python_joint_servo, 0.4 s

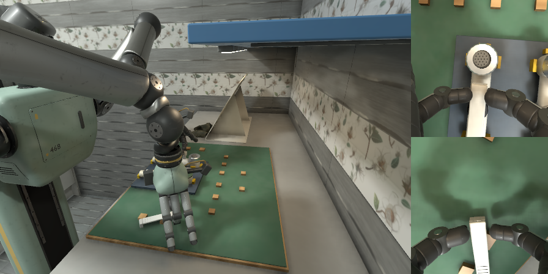R joints 132 22 -128 107 -60 31 -130, 513 -127 21, 0 0 -100, 50 -87 0, 20, tips 0 -20 129, 23 102 130, 0 18 131, -23 101 131. L joints 144 20 -119 129 -64 13 -78, 470 108 74, 39 10 -92, 1 -99 -10, 12, tips 0 15 129, 23 -84 143, 0 -15 131, -23 -87 141. Torso joints 552. Base. Camera 684 -533 397, -20 91 -37, 98 20 -2
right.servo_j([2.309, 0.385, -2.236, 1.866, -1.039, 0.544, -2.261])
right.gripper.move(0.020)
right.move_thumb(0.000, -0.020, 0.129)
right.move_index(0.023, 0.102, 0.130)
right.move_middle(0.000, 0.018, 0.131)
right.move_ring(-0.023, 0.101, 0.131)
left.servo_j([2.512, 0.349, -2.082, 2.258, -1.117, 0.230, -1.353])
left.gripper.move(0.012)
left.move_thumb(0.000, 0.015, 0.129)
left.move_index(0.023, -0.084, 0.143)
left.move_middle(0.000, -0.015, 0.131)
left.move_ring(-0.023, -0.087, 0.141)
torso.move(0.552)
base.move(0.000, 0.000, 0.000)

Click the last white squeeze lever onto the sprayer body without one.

right.servo_j([2.306, 0.383, -2.238, 1.861, -1.038, 0.545, -2.263])
right.gripper.move(0.021)
right.move_thumb(0.000, -0.020, 0.130)
right.move_index(0.023, 0.103, 0.128)
right.move_middle(0.000, 0.019, 0.131)
right.move_ring(-0.023, 0.103, 0.129)
left.servo_j([2.477, 0.337, -2.096, 2.264, -1.107, 0.186, -1.338])
left.gripper.move(0.000)
left.move_thumb(0.000, 0.006, 0.123)
left.move_index(0.023, -0.088, 0.141)
left.move_middle(0.000, 0.000, 0.122)
left.move_ring(-0.023, -0.089, 0.140)
